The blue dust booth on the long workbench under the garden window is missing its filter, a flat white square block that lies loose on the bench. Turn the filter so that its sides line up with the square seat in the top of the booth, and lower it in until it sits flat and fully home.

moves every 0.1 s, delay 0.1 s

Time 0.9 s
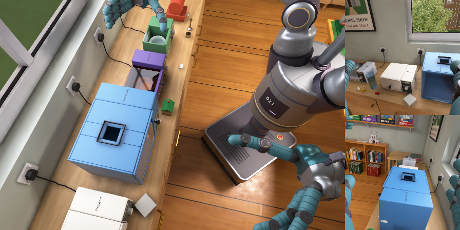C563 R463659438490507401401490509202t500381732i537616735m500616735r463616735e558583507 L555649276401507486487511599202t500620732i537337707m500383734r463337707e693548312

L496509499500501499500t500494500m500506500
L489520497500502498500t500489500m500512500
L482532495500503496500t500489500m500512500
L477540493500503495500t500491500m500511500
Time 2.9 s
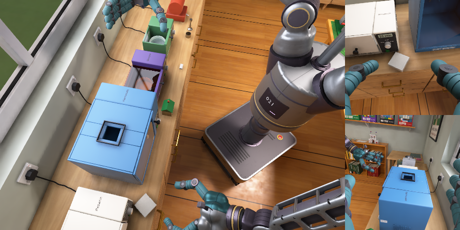C563 R463659438490507401401490509202t500381732i537616735m500616735r463616735e558583507 L505736264421558520529507595110t500576732i537338708m500438734r463338708e633595283

L471547492497503491500t500495500m500494501
L470547493497503491500m500497500
L471546494497503492500t500495500i500501501m500508500r500501501
L471544495497502493500t500498500i500499500m500499500r500499500
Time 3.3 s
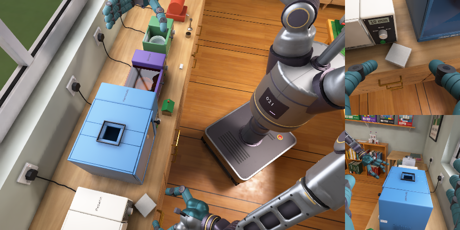C563 R463659438490507401401490509202t500381732i537616735m500616735r463616735e558583507 L494757261432568526538503592111t500572732i537336706m500433735r463336706e615614288

L475540497497501495500m500498500
L478534499497500497500
L483526499497499499500
L487519500497499499500
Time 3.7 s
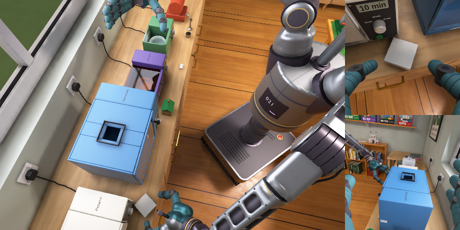C563 R463659438490507401401490509202t500381732i537616735m500616735r463616735e558582507 L484773261439574529542500591109t500570732i537335706m500433735r463335706e602637294

L493509500498499500500
hold
L501498499
hold
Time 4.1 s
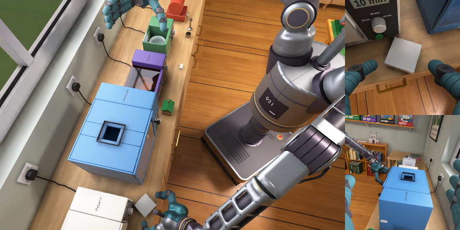C563 R463659439490507401401490509202t500381732i537616735m500616735r463616735e558583507 L481777261440575528543501591109t500570732i537335706m500433735r463335706e599644296

hold
hold
L502496499
L503495498
